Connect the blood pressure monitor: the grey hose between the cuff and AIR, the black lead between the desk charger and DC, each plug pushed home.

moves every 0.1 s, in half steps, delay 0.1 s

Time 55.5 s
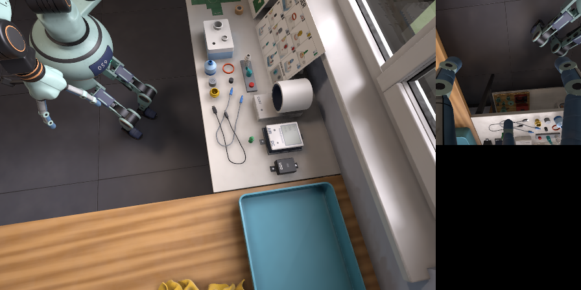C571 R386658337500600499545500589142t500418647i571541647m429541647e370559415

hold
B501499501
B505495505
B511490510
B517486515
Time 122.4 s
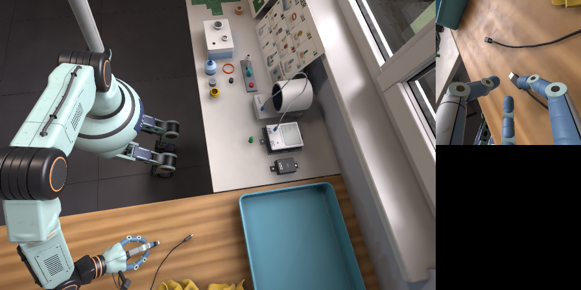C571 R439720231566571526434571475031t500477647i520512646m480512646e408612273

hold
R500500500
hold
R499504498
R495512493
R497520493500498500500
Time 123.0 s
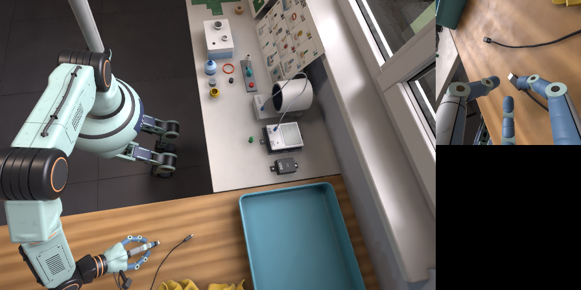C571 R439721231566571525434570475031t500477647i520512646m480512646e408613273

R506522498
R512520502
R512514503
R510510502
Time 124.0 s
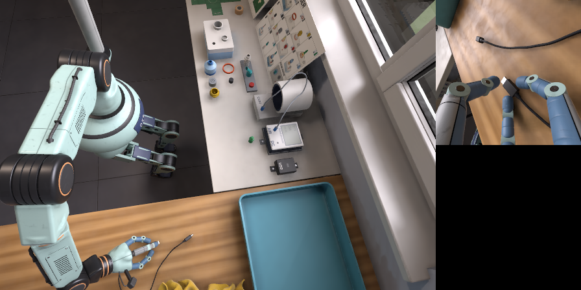C571 R441726230566571526434570474028t500477647i519510646m480510646e409617272

Rt500510496i489495495m511495495
Rt500514493i483492490m517492490
Rt500514494i482492491m518492491
Rt500508496
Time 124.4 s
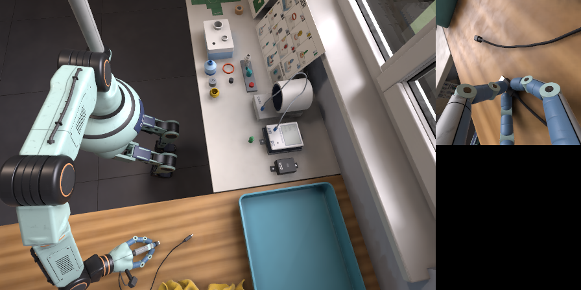C571 R441727230566571526434570474008t500493642i514503644m486503644e409618271

Rt500502499
Ri483496491m517496491
hold
Rt500501500m518497491
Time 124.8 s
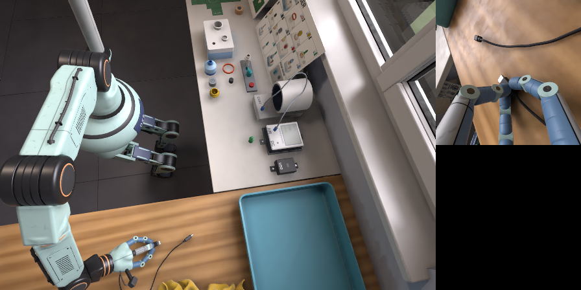C571 R441727230566571526434570474005t500496640i514502644m486502644e409618271

R500494500
R500488500i482497491
R503478501
R507468506
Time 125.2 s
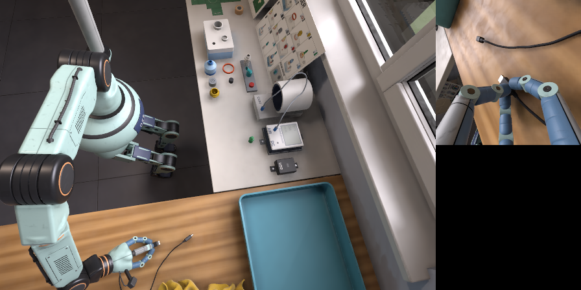C571 R441726230566571526434570474005t500496641i514502644m486502644e409617272

R514458512
R517452515
R516460513
R511474511
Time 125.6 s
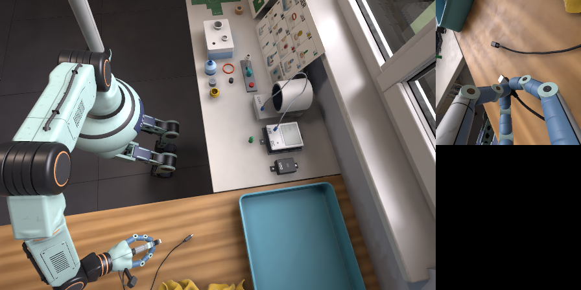C571 R444716233566571526434570474005t500496641i514502644m486502644e411609275

R506488504m519498491
R503496501
hold
Rt500499500
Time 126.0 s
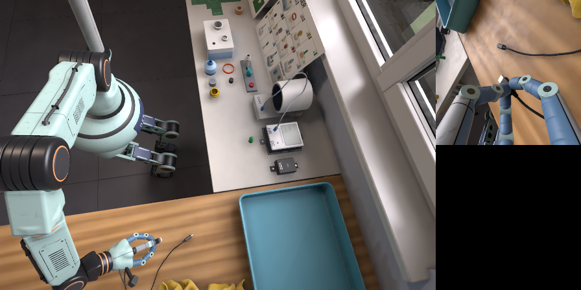C571 R446714234566571526434570474005t500496641i514502644m486502644e412606277

R501498502499498498500i481498490m519497490
R507490506495496498500
R515478509488492498500
R529458516481486497500
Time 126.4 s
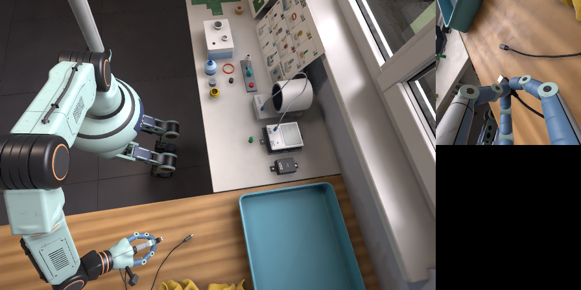C571 R446712235566571525435570471006t500495641i513502644m486502644e413605277

R539444525474482496500
R542440528472480495500
R543440530472478495500
R545444531472476496500
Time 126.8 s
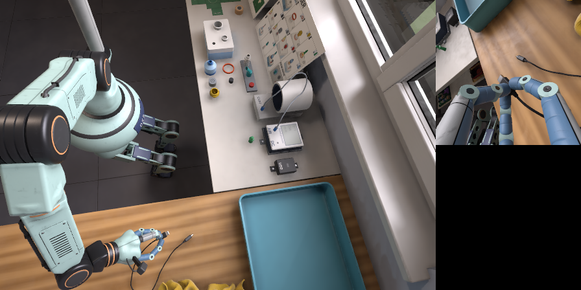C571 R455701240565573520443565449006t500495641i513502644m486502644e418593285

R544446532471476497500m519498490
R544450532472476495500
R544452532472476495500t500500501
R544454533472476496500
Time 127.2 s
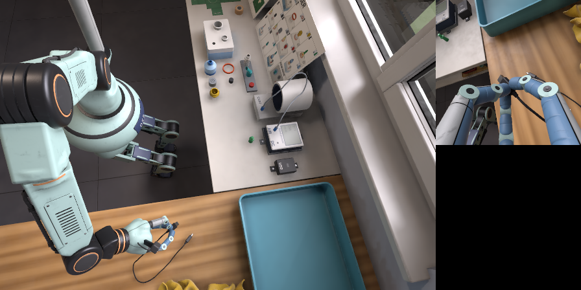C571 R464689247564575516457552427006t500495641i514502644m486502644e423582297

R545456535472476496500
R545458535474474496500
R545462535474474496500i480499490
R548464536472474496500
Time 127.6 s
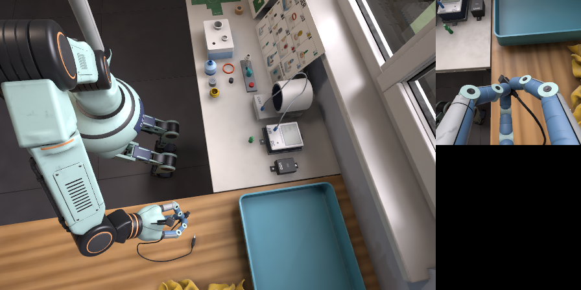C571 R474679255564576512474536411005t500495641i513502644m486502644e427573309

R546466537474474496500
R547468539474474496500m520498490
R549472538474474496500
R549476538476474495500
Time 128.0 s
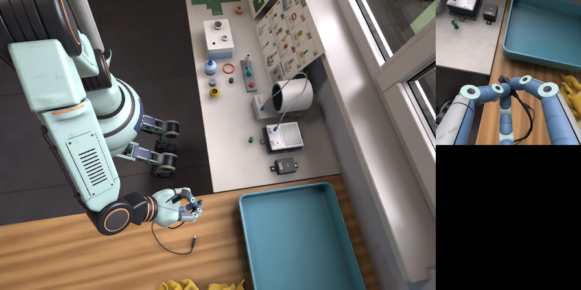C571 R485672263564576509493517402005t500495641i513503644m486502644e429568320

R550476537475472493500
R551480539476472495500
R551484539476472495500
R553486538476472495500
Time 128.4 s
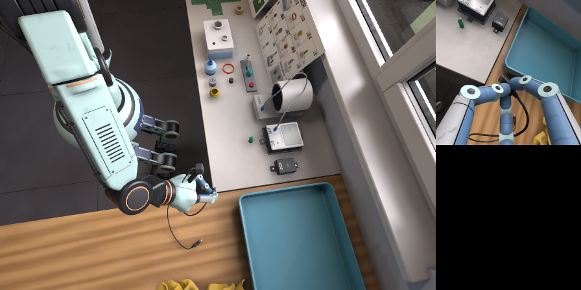C571 R496668272566575508515498401005t500495641i513503644m486502644e431565328

R555490538476472495500
R556492540478470494500
R558496539478470494500
R559502538478472494500
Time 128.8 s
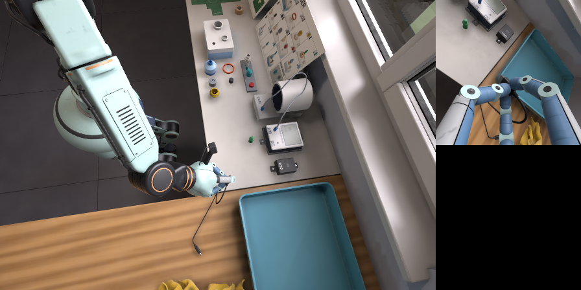C571 R508665281567574510536480409005t500495641i513503644m486502644e433564333

R561506537478472494500
R562510539478470494500t500499500
R563514536478470494500
R565520536478470494500
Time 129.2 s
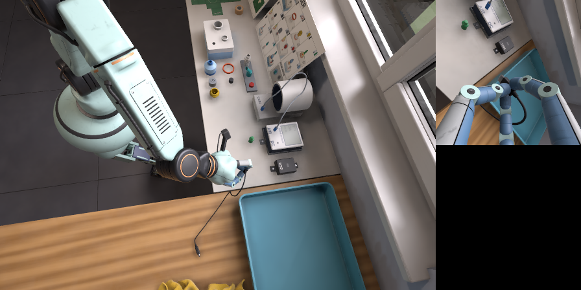C571 R521667290567573513553464424006t500495641i513503644m486502644e438565335

R567524535478470494500t500499501
R567528530478470494500
R569534530478472494500
R567540526476472495500i481498490
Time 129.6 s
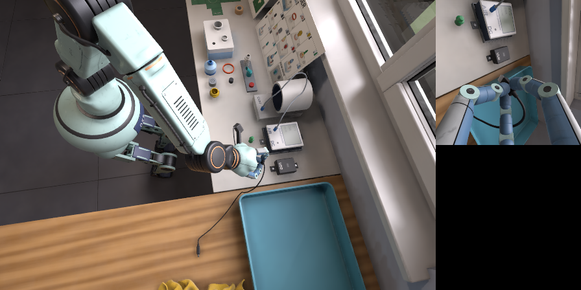C571 R536673297567573516567450445006t500494642i513503644m486502644e446570334

R568544523475472493500
R569550521475474493500
R568556517474474494500
R567558515474474494500t500505497i482495491m518495491
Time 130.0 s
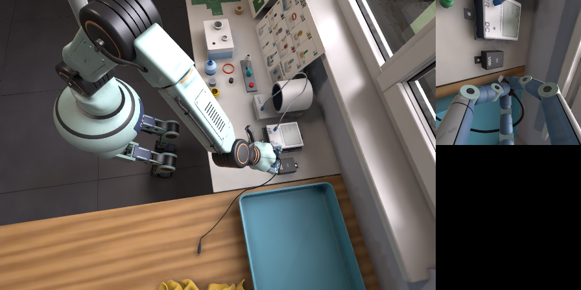C571 R552683303567573516574439471006t500494642i513503644m486502644e456578331

R567560511474476494500
R566564507474476494500
R562566504474478494500t500503499
R549566503478484494500i482495491
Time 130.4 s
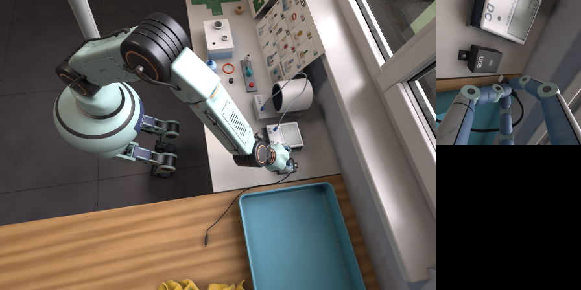C571 R566697305567573515574433498005t500496641i513502644m486502645e468591329

R533560501485490495500
R514544498492494497500t500503498m519495490
R503528497i481495490
R499512498
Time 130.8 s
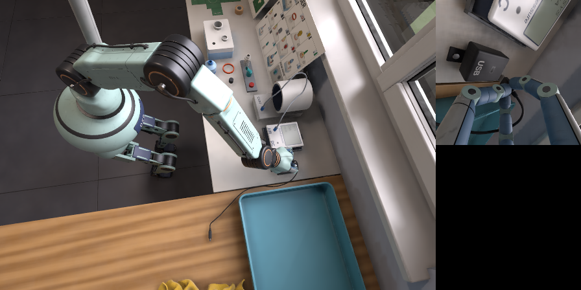C571 R572709306568572513572431510005t500496641i513502645m486502645e475602328

R500504500500502500500
hold
hold
R500504500498498501500
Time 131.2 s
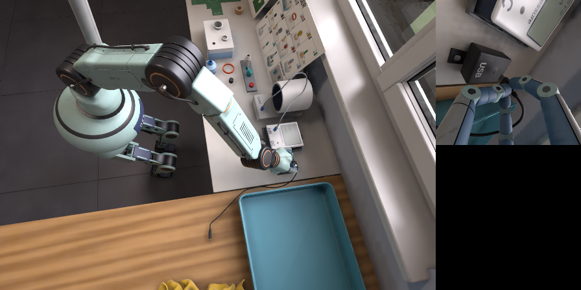C571 R572710306568572512572431510005t500496641i513502645m486502645e476603328

R500508500499498503500
R500510500497498503500
R498512501497496503500
R498512501
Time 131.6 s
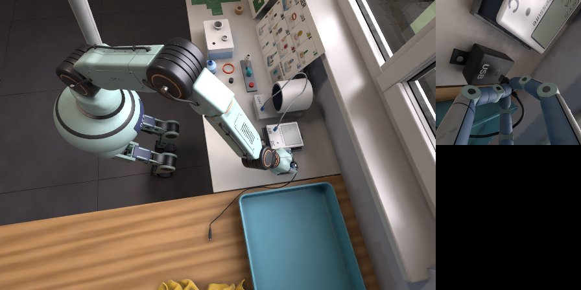C571 R572711306566574512573433512005t500496641i513502645m486502645e476604328

R500510500
R500508500498500501500
R500508500
R500506500
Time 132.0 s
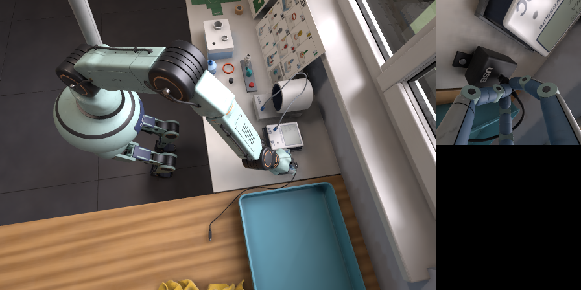C571 R572714306566575512573433513005t500496641i513502645m486502645e477605328

R500506500
Rt500503499
hold
hold
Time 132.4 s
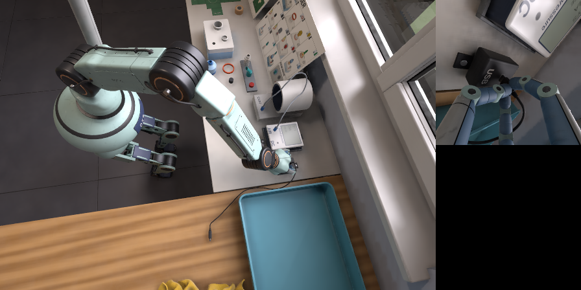C571 R572714306566574512573433513004t500497641i513502645m486502645e477606327

R500506500t500505497i479493488m522494488
R500508500t500506497i478492487m523493487
R500512500
R500516500
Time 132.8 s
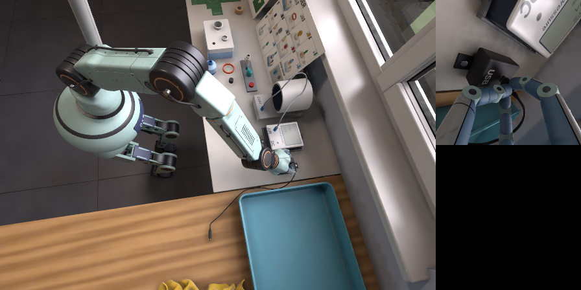C571 R572715306566574512573433513004t500498641i513503645m486502645e477606327

R500516500
R500518500i478492488
R502518499t500504498i479492488m522493488
R503516501
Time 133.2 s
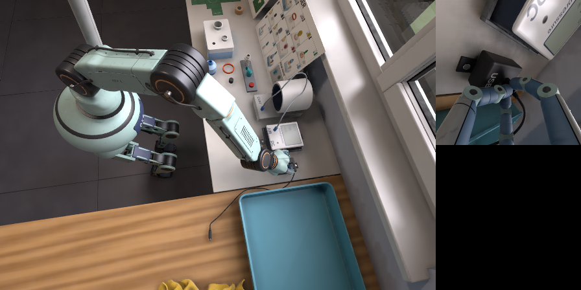C571 R572716306566574512573433513003t500499640i513503645m486503645e478607327

Rt500503499i479492489m521493489
Rt500502499i480493489
R502514499m520493489
Ri481493490m519493490
Rt500501500i482494491m518494491
R503508501t500500501
R503504501
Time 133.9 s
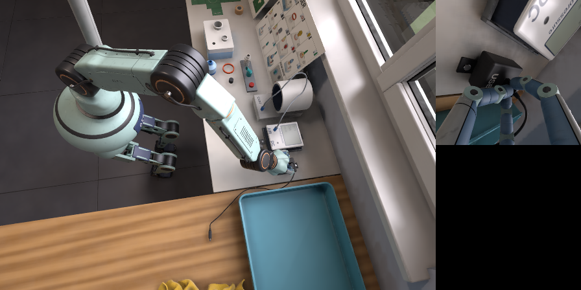C571 R572717306566574512573433513003t500499640i514503645m486504645e478607327

R503500501
R502496499i483495492m517495492
Rt500499500i484496493m516496493
R502498499i485497494m515497494
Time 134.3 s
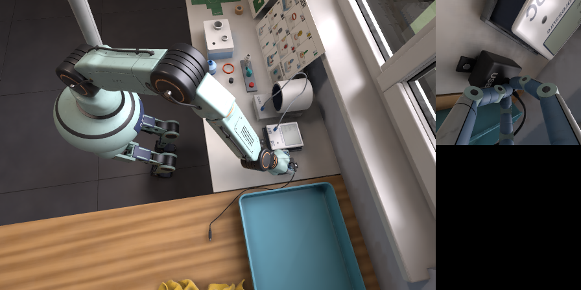C571 R572716306566575512573433513004t500498642i514502646m486503645e478607327

Rt500498501i486498495m513498495
Ri487499495m512499495
Rt500498502i489500496m511499496
Rt500497502m510500497
R502498499i490501497
Rt500497501i491501497m508501497
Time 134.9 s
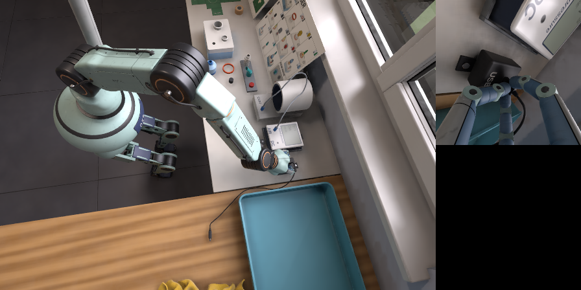C571 R572716306566575512573433513007t500495644i514502646m486502646e478606327

Rt500497501i493502498m507502498
Ri493502498m506502498
Rt500495502i496502500m503503500
Rt500494502i497504499m502504500
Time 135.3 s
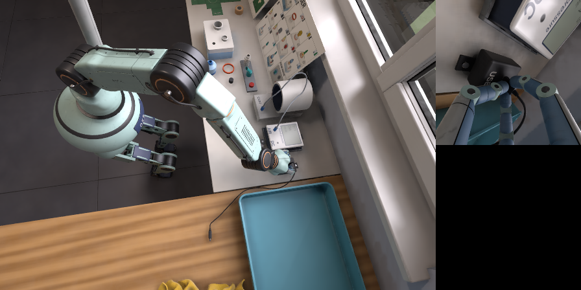C571 R572716306565575512573433513009t500491645i515503647m486503647e478606327

Rt500487501i504509499m495509500
Ri505510499m494510500
Ri504510499m494510499
Ri502504500m497503500
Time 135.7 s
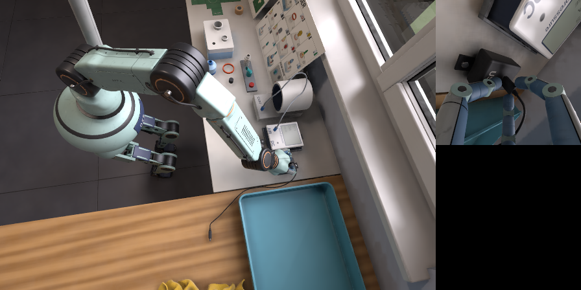C571 R572716306566575512573433513026t500479646i518511646m482511647e478606327

Ri500499500m499499500
R498500501t500500501
R491494499m500498500
R481482497t500499501
